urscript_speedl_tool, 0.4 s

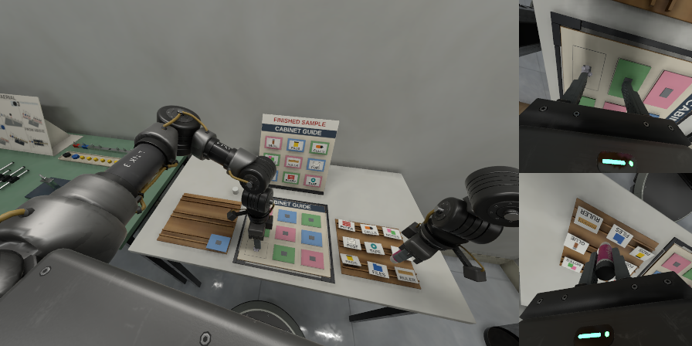R 417 533 175, 0 100 0, -87 0 -48, 25. L 2 616 265, 3 99 -12, 18 11 98, 63. Base. Head 16 47. Camera 638, 0 73 68, 100 0 0

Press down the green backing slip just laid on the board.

speedl(in_tool([0.000, 0.000, 0.000, 0.00, 0.00, 0.00]), a=5) # right
rq_move(255) # right
speedl(in_tool([0.025, -0.017, -0.071, -0.01, 0.02, 0.00]), a=5) # left
rq_move(108) # left
set_base([0.000, 0.000, 0.000])
set_head([0.00, 0.00])
